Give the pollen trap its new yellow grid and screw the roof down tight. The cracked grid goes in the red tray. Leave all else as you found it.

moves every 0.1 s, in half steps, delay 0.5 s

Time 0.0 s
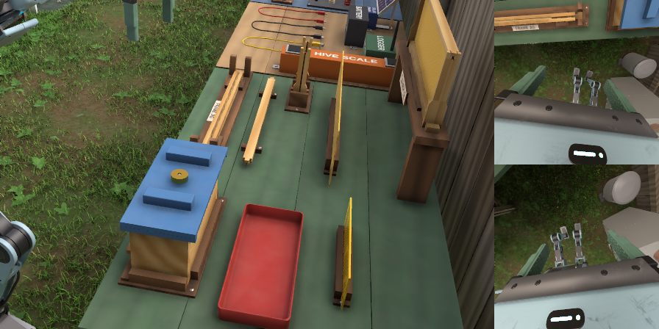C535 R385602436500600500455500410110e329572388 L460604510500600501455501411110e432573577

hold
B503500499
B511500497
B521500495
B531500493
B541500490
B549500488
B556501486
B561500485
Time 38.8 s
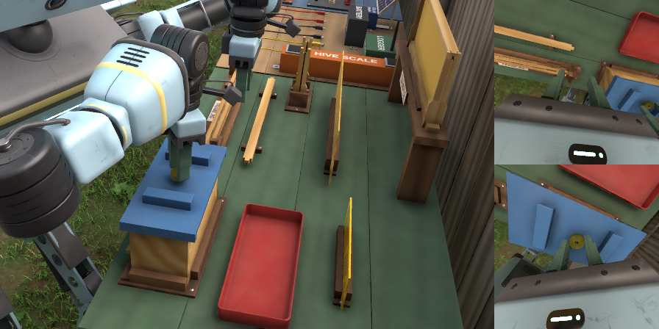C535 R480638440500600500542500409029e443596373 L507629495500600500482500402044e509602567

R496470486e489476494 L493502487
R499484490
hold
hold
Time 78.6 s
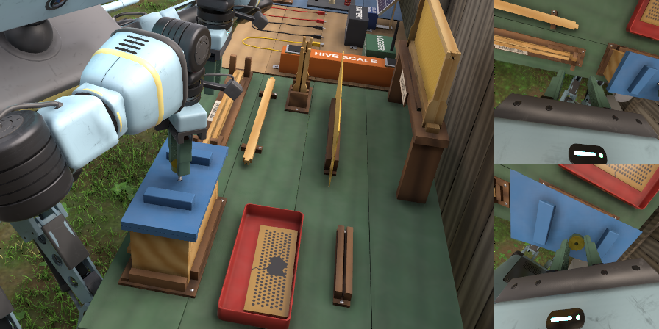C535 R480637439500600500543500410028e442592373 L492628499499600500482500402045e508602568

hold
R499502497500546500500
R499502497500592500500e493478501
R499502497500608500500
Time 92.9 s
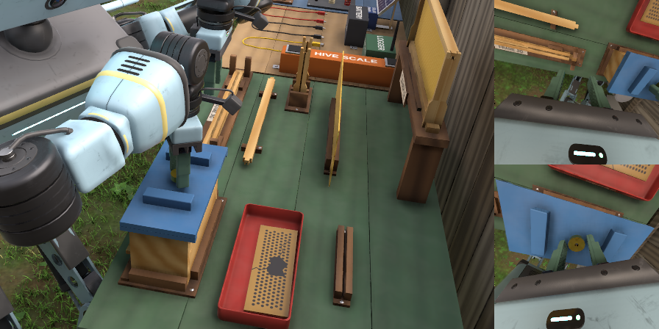C535 R481641439500600500532500405037e444599372 L491628498499600500482500402045e508602568

R500500500500590500500
R500500500500604500500
R500500500500606500500
R500500500500606500500
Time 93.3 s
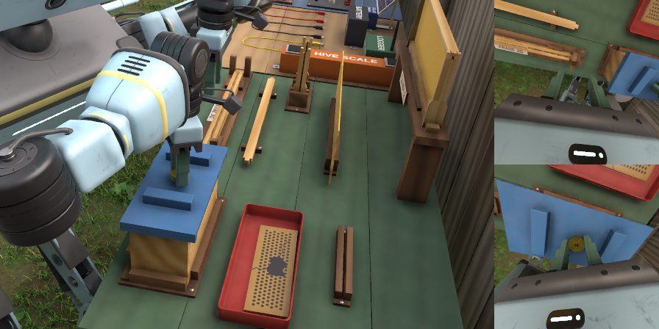C535 R481641440500600500528500404028e444599372 L491628498499600500482500402045e508602568

R500500500500606500500e493476501
R500500500500606500500
R500500500500604500500
R500500500500606500500
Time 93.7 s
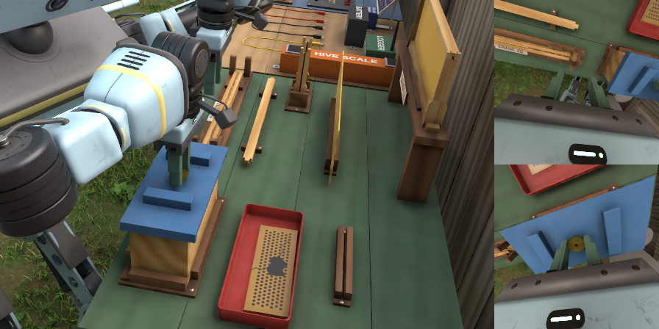C535 R481641440500600500456500410028e443594373 L491628498500600500482500402045e508603568

R500500500500606500500e491472504
R500500500501606498500
R500500500501606498500
R500500500500604500500
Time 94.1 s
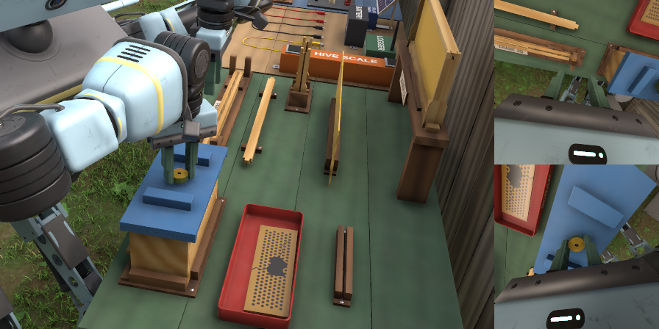C535 R481641439500600500402500479028e441590373 L491628498499600500482500402045e508602568

R500500500500606500500e490468510
R500500500500608500500
R500500500500606500500
R500500500498606499500
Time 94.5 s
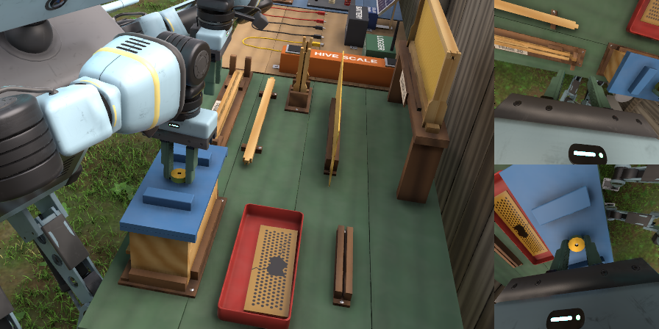C535 R481641439500600500412500548028e439584374 L491628499499600500482500402045e508602568

R500500500500606500500e488464518
R500500500500606500500
R500500500500606500500
R500500500500606500500
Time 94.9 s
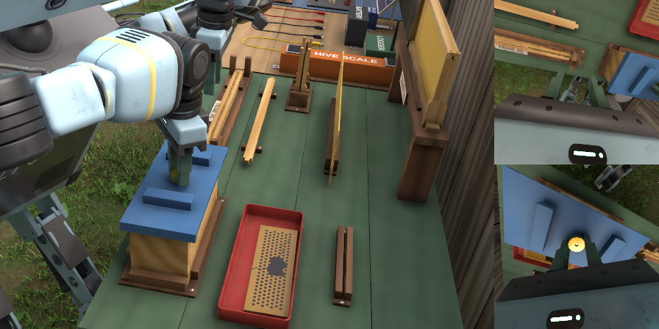C535 R481641439500600501473499596028e437578376 L491628499499600500482500402045e508602568

R500500500499606502500
R500500500499604502500
R500500500499606502500e482460533
R500500500499606502500
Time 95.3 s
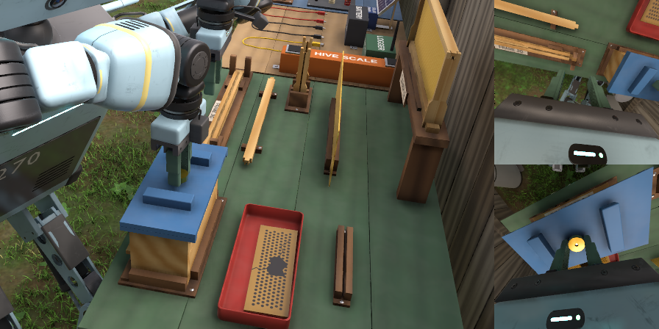C535 R481641439500600500551499586028e434570379 L491628499499600500482500402045e508602568

R500500500497592501500
R500500500497552501500
R500500500500516500500
hold
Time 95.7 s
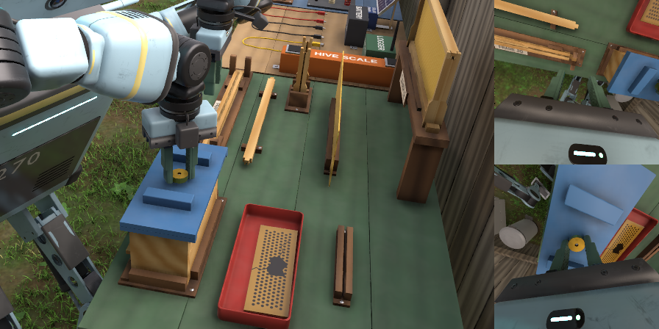C535 R481641439500600501597500522028e430562385 L491628498499600500482500402045e508602568

hold
R500500500500500500510
hold
hold
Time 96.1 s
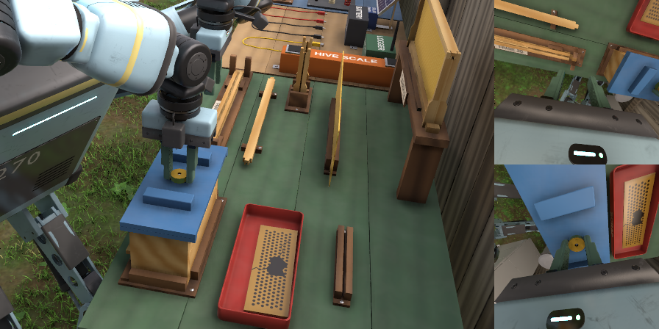C535 R481641439500600500598500479028e428558389 L491628498499600500482500402045e508602568

hold
R500500500500486500500e508514486
R499500502500446500500e527554451
R500500500500410500500e541584434
R502500496500398500500
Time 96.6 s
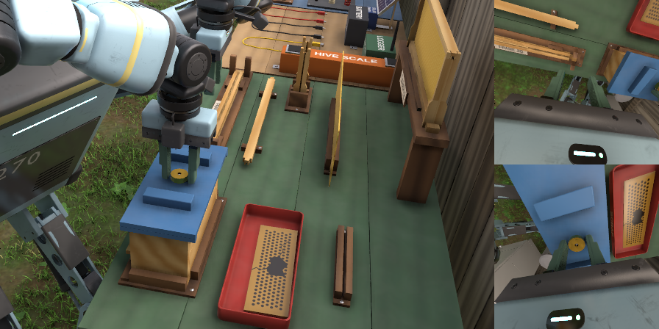C535 R481641439500600500598500479038e428558389 L491628498499600500482500402045e508602568

R501500498500396500500
R499500502500394500500
R500500500500394500500
R501502498500394500500
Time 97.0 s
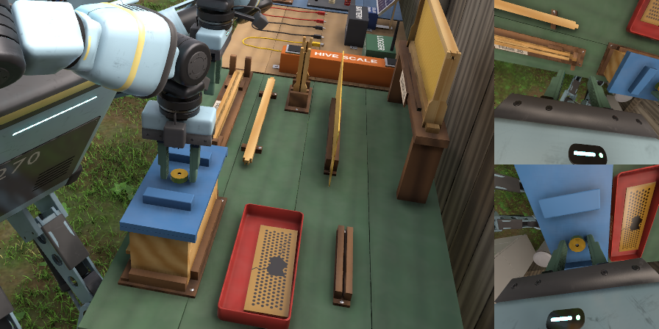C535 R480641440500600500600500507038e433568381 L491628499500600500482500402045e508602568

R501502498500394500500
R500500500500394500500
R499500502500394500500
R499500502500396500500
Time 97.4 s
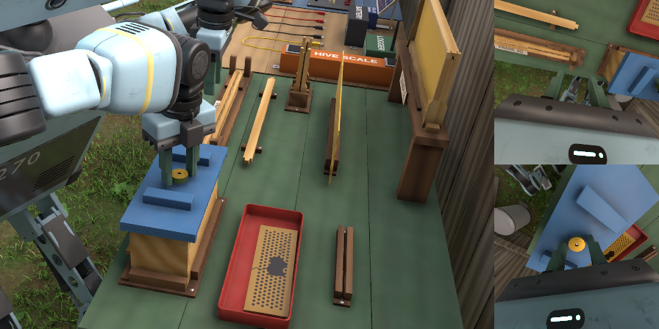C535 R480641440500600500564500577038e437577376 L491628499500600500482500402045e508602568

R500500500500394500500e506518497
R500500500500394500500e503508499
R500500500500394500500
R500500500500394500500
